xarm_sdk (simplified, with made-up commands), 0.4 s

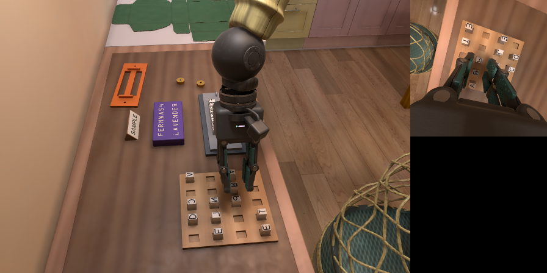R 629 219 74, -9 34 -94, 97 26 0, 30. Camera 631 606 555, 11 -71 -70, -99 -16 1
arm.set_servo_cartesian([628.9, 219.2, 73.6, -179.8, -20.4, 104.9])
arm.set_gripper_position(228)

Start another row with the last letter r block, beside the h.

arm.set_servo_cartesian([629.5, 219.6, 64.1, -180.3, -19.8, 105.1])
